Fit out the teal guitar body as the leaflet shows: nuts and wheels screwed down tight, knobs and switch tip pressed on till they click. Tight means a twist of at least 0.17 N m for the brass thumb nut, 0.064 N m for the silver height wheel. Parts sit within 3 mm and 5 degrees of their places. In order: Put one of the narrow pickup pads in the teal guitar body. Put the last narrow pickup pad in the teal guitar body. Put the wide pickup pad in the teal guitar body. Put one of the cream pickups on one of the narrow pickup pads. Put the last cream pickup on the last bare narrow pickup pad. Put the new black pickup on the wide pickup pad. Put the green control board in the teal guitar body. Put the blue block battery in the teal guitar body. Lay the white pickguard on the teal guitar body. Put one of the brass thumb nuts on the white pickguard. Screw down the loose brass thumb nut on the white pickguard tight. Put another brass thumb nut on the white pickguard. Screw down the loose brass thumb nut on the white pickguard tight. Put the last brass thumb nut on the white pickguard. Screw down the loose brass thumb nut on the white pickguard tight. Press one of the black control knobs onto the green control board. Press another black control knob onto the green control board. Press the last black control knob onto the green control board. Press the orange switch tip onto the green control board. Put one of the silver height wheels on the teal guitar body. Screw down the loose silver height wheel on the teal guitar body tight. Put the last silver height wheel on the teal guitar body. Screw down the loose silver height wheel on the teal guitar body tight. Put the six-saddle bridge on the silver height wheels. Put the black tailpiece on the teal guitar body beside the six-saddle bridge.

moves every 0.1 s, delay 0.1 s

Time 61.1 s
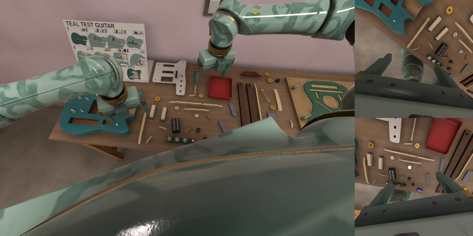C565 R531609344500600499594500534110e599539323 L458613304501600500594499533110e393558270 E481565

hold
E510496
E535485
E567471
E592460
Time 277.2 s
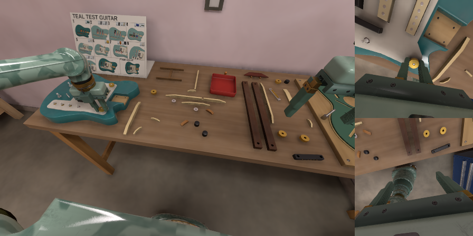C553 R579562300500600499599500484110e631522252 L419611347500600500600500505024e380540288 E510552

L501499500501557500500
L501499500501557500500
L501499500500557500500
L501499500500558500500e500501500
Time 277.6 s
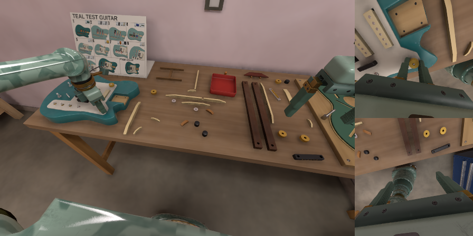C553 R579562300500600499599500484110e631522252 L420611347500600500571500429024e379542288 E510552

L501499500500557500500
L501499500500556500500
L501499500500556500500
L501499500500557500500
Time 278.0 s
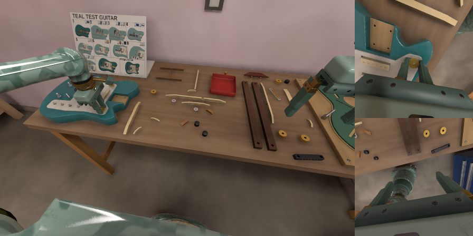C553 R579562300500600499599500484110e631522252 L419611347500600500483500401024e379543287 E510552

L501499500500557500500
L501499500500557500500
L501499500500557500500e500501499
L501499500500557500500
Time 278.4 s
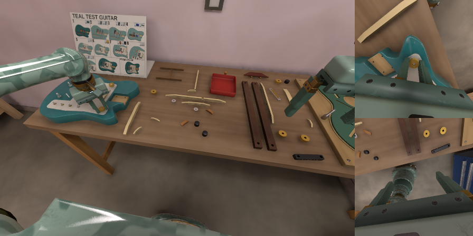C553 R579562300500600499599500484110e631522252 L419611347500600500421500439024e379545287 E510552

L501499500500558500500
L501499500500557500500
L501499500500557500500
L501499500500557500500
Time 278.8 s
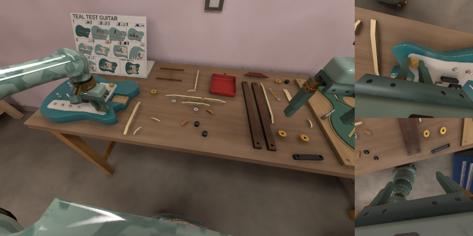C553 R579562300500600499599500484110e631522252 L420612347500600500404500529024e380547287 E510552

L500499500500544500500
L500499500500522499500
hold
hold
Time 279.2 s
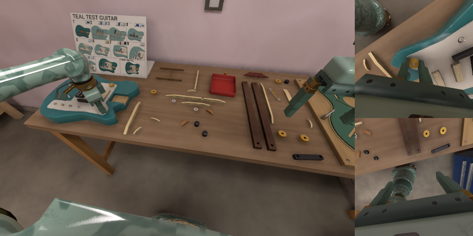C553 R579562300500600499599500484110e631522252 L419612347500600500439500579024e379548287 E510552

hold
L500499500500499500515
L500499500500499500508
L500499500500500500500
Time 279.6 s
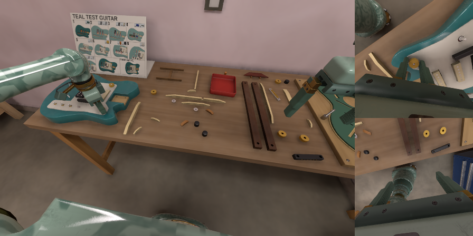C553 R579562300500600499599500484110e631522252 L420612347500600500439500579037e379548287 E510552

L500500499
L500499499500487500500e499496500
L500499499500465500500
L500499500500449500500
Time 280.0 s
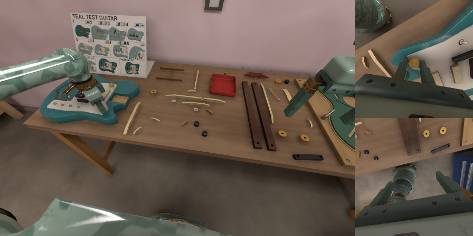C553 R579562300500600499599500484110e631522252 L420612347500600500433500575032e379548287 E510552

L500499499500444500500
L500499499500443500500
L500499500500443500500
L500500500500443500500e500494501
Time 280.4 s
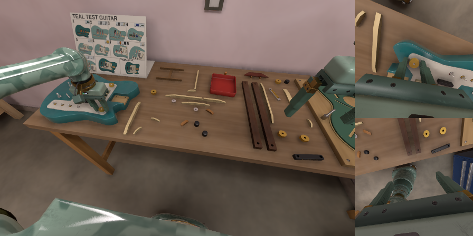C553 R579562300500600499599500484110e631522252 L420611347500600500400500494032e379546287 E510552

L500500499500444500500
L500499499500443500500
L500499499500443500500
L500499500500443500500
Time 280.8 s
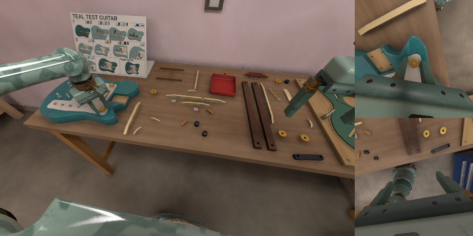C553 R579562300500600499599500484110e630522252 L420611347500600500430500428032e379544287 E510552

L500500500500444500500
L500500500500444499500e501494502
L500500499500443499500
L500499499500443500500
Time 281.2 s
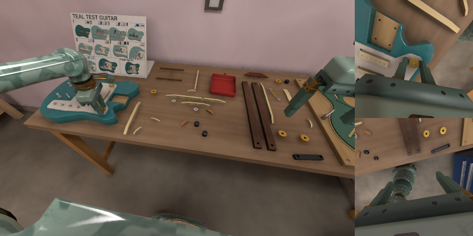C553 R579562300500600499599500484110e630522252 L420612347501600501518500402032e379543287 E510552

L500499499499444500500
L500499500499444500500
L500500500500443500500
L500500500500444500500
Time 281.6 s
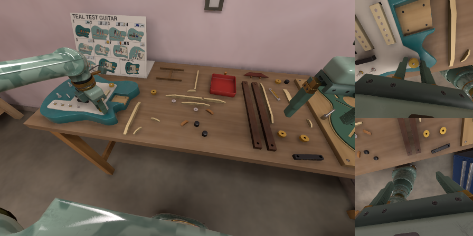C553 R579563300500600499599500484110e630522252 L420612347500600500586500449032e379541288 E510552

L500499500500444500500e501494502
L500499499500444500500
L500499499500443500500
L500500499500443499500
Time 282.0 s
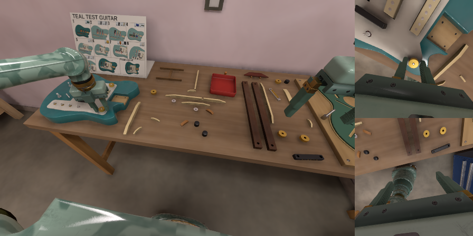C553 R579562300500600499599500484110e630522252 L420611347500600500598500519032e380539288 E510552

L500500500500444500500
L500500500500443500500
L500499500500443500500e500493500
L500499499500455500500
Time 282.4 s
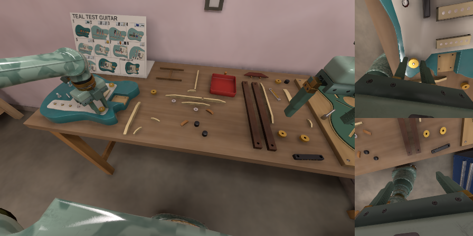C553 R579562300500600499599500484110e630522252 L420611347500600500541500591032e380538289 E510552

L500499499500479500500
hold
hold
L500500500500500500468
